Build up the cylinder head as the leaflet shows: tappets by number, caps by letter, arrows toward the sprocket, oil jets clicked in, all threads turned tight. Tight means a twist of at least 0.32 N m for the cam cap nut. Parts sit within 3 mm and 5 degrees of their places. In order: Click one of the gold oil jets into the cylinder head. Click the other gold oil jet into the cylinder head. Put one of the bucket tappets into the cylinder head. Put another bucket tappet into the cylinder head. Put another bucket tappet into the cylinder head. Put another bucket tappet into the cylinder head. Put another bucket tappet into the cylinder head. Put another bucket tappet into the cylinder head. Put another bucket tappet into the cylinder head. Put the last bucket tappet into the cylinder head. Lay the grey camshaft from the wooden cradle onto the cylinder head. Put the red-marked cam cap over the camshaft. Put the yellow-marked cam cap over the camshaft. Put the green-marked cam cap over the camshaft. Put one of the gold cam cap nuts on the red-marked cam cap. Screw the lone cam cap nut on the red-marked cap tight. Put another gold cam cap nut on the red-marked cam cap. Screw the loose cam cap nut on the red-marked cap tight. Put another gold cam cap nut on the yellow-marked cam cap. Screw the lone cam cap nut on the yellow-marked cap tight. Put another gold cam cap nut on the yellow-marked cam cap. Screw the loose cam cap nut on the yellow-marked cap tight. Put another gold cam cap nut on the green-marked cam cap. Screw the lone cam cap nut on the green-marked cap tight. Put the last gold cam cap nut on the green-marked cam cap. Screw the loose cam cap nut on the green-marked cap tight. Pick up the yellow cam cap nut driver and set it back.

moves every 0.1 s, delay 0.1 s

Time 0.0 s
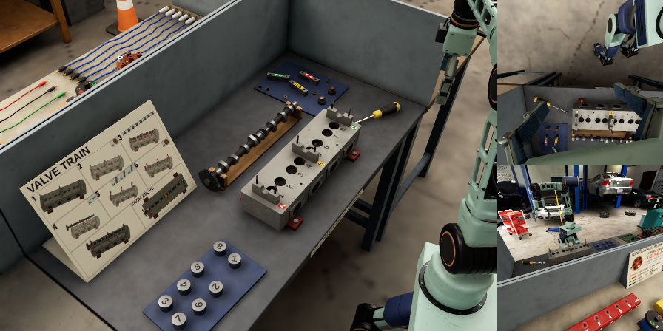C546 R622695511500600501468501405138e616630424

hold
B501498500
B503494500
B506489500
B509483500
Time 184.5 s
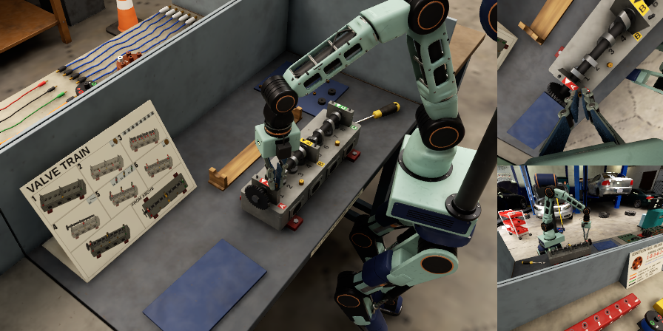C546 R516740468500600500599500514009e590633496

R499500500501555500500
R499500500501556500500
R499500500501555500500
R499500500501555501500
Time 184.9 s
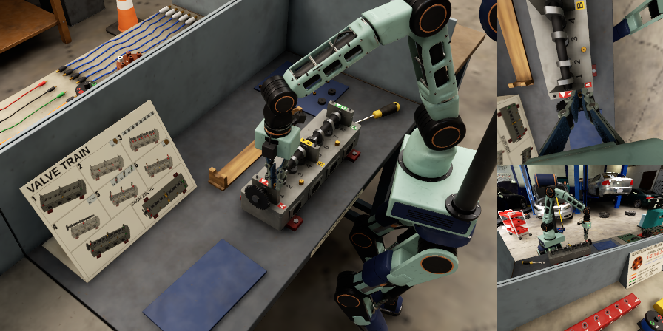C546 R516740468501600500577500436009e590633494

R499500500501555501500
R498500500500556500500
R498500500500556500500
R498500500501555501500
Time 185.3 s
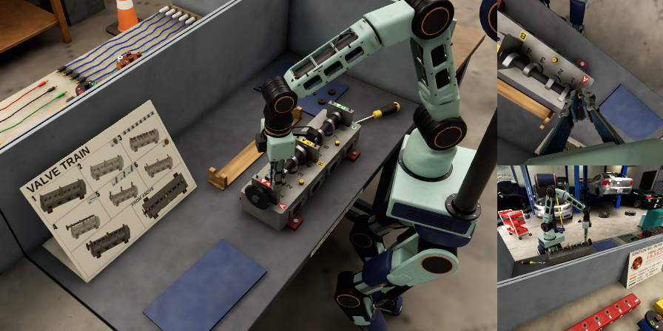C546 R516740468501600500503500400009e591633492

R499500500501555501500
R498500501501556500500
R498500501501555500500
R499500501501555501500
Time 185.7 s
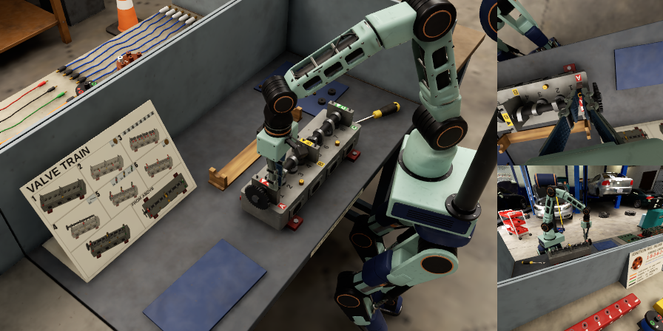C546 R516740468501600500428500431009e591633489

R499500501501555501500
R499500501501554500500
R499500501501555500500e502500491
R499500501501555501500
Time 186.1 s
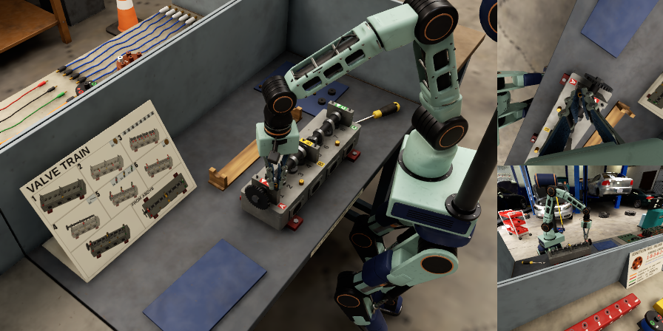C546 R516740468501600500400501507009e592633487

R499500501501555501500
R499500501501552500500
R499498501501532500500
R499497501501511500500
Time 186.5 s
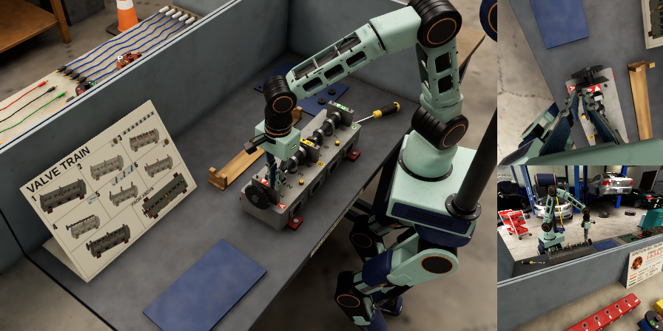C546 R516740468500600499433500574009e593633484

R499496501
hold
hold
R499499501500499501510
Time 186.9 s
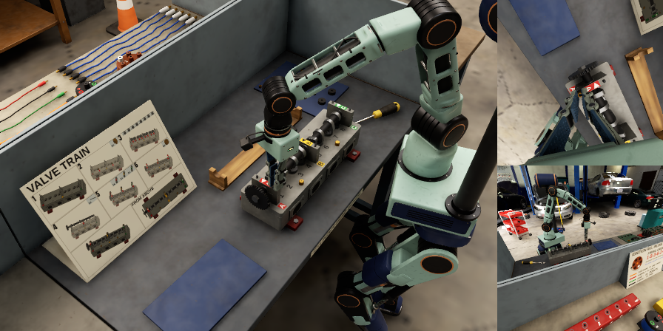C546 R516740468500600500436500577009e593633484

R500501501500497501507
R500502500500488500500
R500502499500476499500
R501501499500461499500
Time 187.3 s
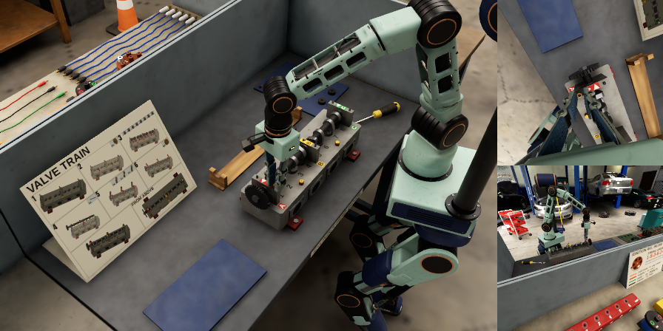C546 R515741468500600500423500563016e593633485

R501500500499451500500
R500500500499447500500
R500500501499445500500
R500500500499446500500
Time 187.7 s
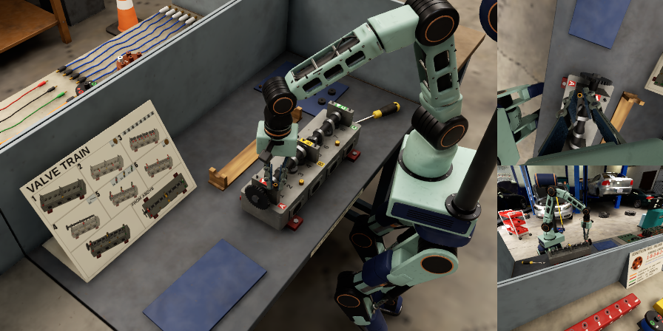C546 R515741468500600500400500490016e592633487

R500500500499445500500
R500500500500446500500
R500500500500446500500
R500500500499445500500
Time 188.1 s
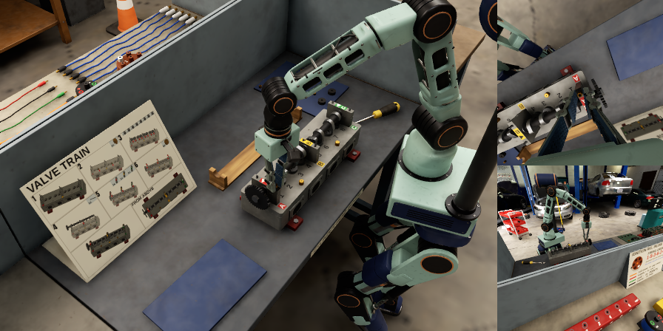C546 R515741468500600500440500420016e591633490

R500500500499445500500
R500500500500446500500
R500500500500444500500
R500500500499445500500
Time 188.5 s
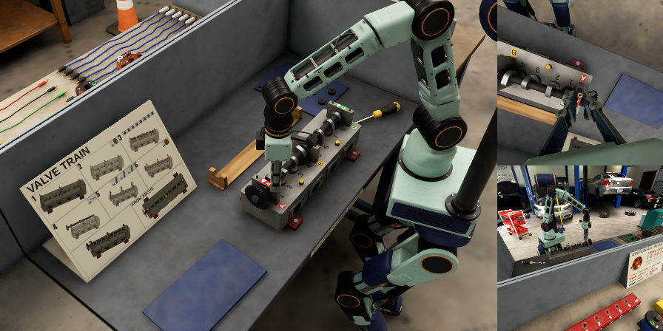C546 R515741468500600500521500402016e591633492

R500500500499446500500
R500500500500445500500
R500500500500445500500
R500500500499445500500
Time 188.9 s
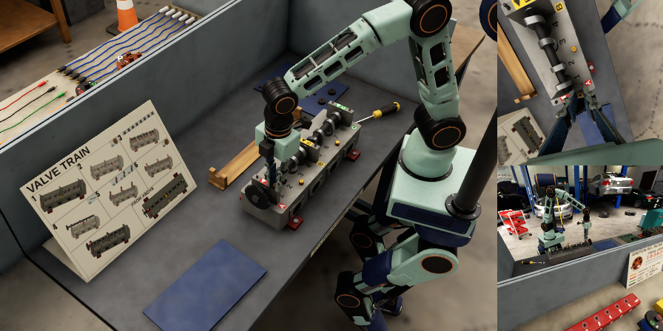C546 R515741468500600500586500449016e590633495

R500500500499445500500
R500500500500445500500e499501502
R500500500500445500500
R500500500499446500500
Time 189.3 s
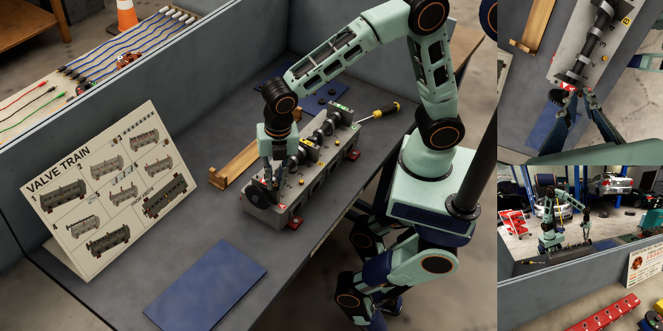C546 R515741468500600500591500540016e590634497

R500500500499445500500
R500500500500446500500
R500500500500450500500
R500500500500469500500
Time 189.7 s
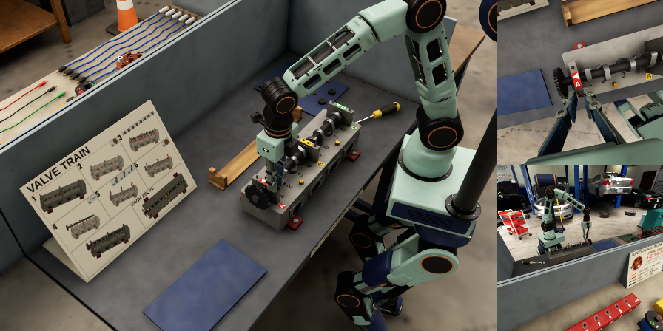C546 R515741468500600500538500592016e588634499

R500500500499489500500
hold
R500500500500500500484
hold
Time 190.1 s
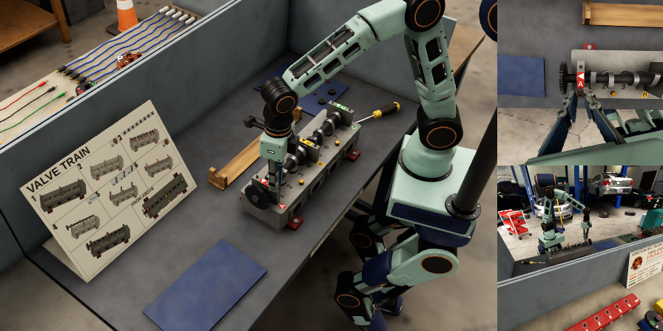C546 R515741468500600500534500594015e588634500

hold
hold
hold
hold
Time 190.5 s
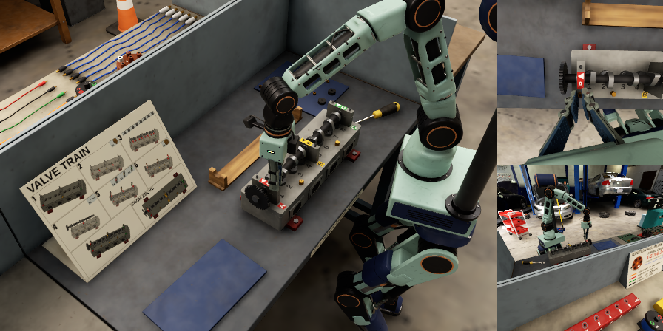C546 R515741468500600500534500594009e588634500

R500500500500523500500
R500500500501547500500
R500500500501555500500
R500500500501555500500
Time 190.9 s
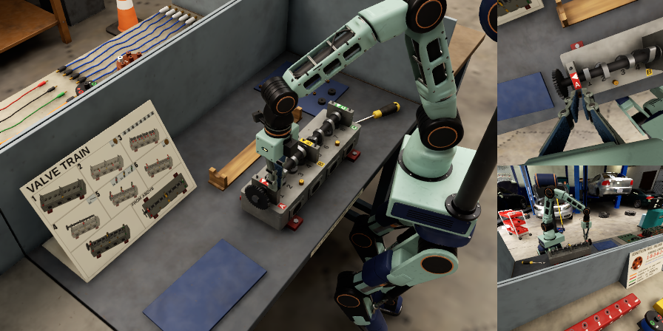C546 R516741468500600500579500561009e589634498

R500500500501554500500
R500500500501555500500
R500500500501554500500
R499500500500555500500
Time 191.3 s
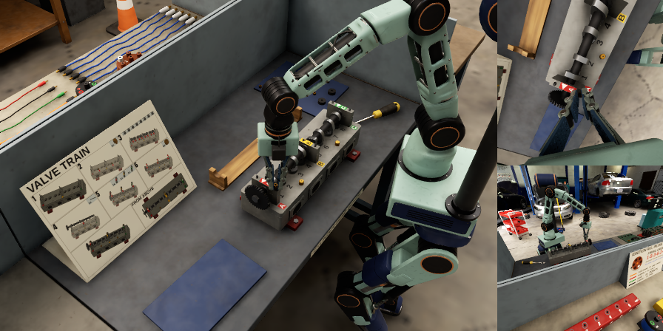C546 R516741468500600500596500473009e590633495

R499499500500555500500
R499499500501555500500
R499499500501555500500
R499499500501555500500
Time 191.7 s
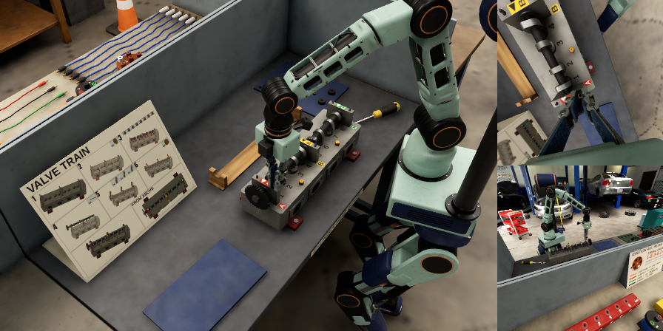C546 R516741468500600500554500416009e591633493

R499499500501556500500
R499499500501555500500
R499499500500555501500
R499499500501555501500
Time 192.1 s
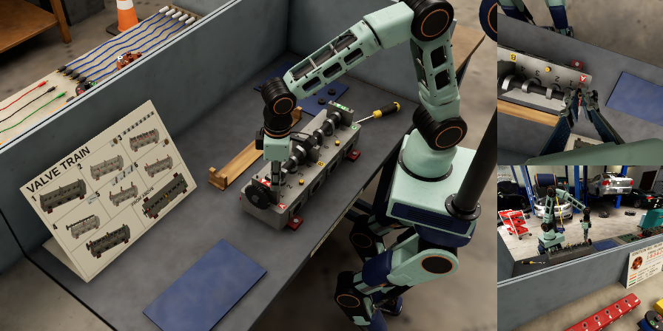C546 R516741468500600500472500404009e591633491

R499499500501554500500
R499499500501555500500
R499499500501556501500
R499499500501555501500
